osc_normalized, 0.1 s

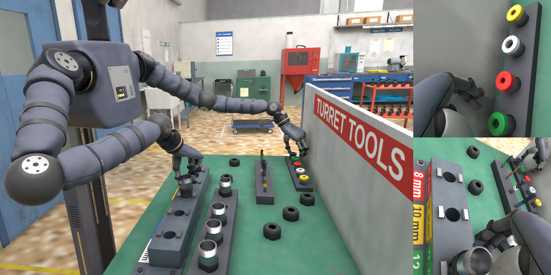R 361 -79 123, -1 0 -100, 45 89 -1, 32, tips 14 19 125, 24 66 125, 6 65 125, -10 43 55, -22 42 50. L 709 370 70, 17 20 -97, -77 64 0, 51, tips 15 -14 124, 24 -79 125, 7 -80 125, -10 -40 66, -22 -39 60. Base. Camera 646 -811 494, -27 92 -29, 96 27 -4

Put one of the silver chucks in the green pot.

[0.001, -0.002, -0.029, 0.000, 0.000, 0.000, 0.66, 0.000, 0.000, 0.000, 0.000, 0.000, 0.000, 0.000, 0.000, 0.000, 0.000, 0.000, 0.000, 0.000, 0.000, 0.000, 0.000, 0.000, 0.000, 0.000, 0.000, 0.000, -0.05, 0.000, 0.000, 0.000, 0.000, 0.000, 0.000, 0.000, 0.000, 0.000, 0.000, 0.000, 0.000, 0.000, 0.000, 0.000, 0.000, 0.000, 0.000]
